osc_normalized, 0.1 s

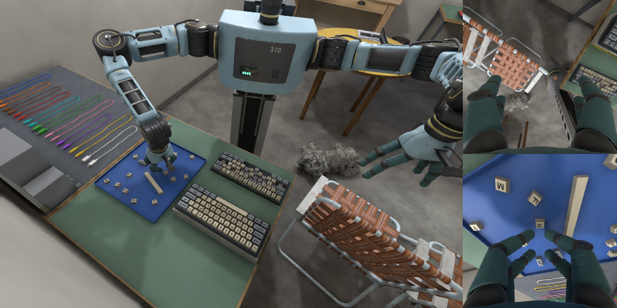R 397 -318 53, -18 -18 -97, 73 -69 -1, 13, tips 18 -15 131, 19 15 131, -19 15 131, -19 -15 131. L 497 340 298, 0 0 -100, 0 -100 0, 112, tips 19 66 131, 19 -66 131, -19 -66 131, -19 66 131. Base. Camera 834 -35 688, -64 -4 -77, -13 99 6

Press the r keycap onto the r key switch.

[-0.003, -0.003, -0.012, 0.000, 0.000, 0.000, 0.76, 0.000, 0.000, 0.000, 0.000, 0.000, 0.000, 0.000, 0.000, 0.000, 0.000, 0.000, 0.000, 0.000, 0.000, 0.000, 0.000, 0.000, 0.000, -1.00, 0.000, 0.000, 0.000, 0.000, 0.000, 0.000, 0.000, 0.000, 0.000, 0.000, 0.000, 0.000, 0.000, 0.000, 0.000]
